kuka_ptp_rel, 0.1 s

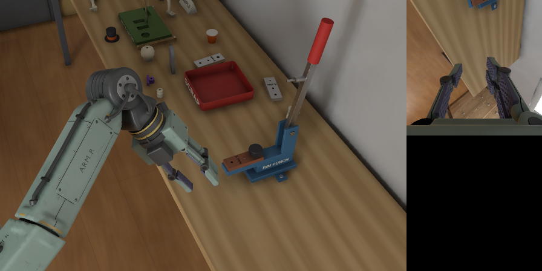R joints 108 98 -58 129 85 -96 148, 556 -310 168, 40 -38 -83, 67 -49 55, 45. Torso joints 555. Base. Camera 152 -804 927, 45 54 -71, 78 -63 1

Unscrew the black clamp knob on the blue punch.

PTP_REL {A1 -0.07, A2 0.00, A3 -0.11, A4 -0.06, A5 -0.06, A6 0.02, A7 0.00}
SET_base({forward 26.2, left 11.9, turn_left -0.01})
